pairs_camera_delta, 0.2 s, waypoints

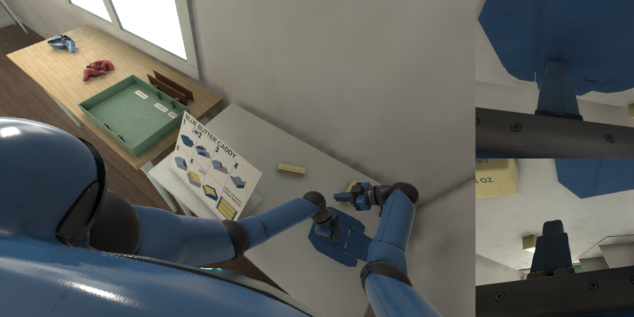R 405 157 854, -54 20 82, -50 71 -50, 0. L 371 303 808, 53 70 47, 50 -71 50, 0. Base. Camera 861, 0 -57 -82

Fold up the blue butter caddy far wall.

R: position x=+0 y=+0 z=+0 grip=+1 | L: position x=-5 y=+4 z=+8 rotation rx=+0.1 ry=-0.1 rz=-0.1 grip=+1 | base forward=+0 left=+0 turn_left=+0.0
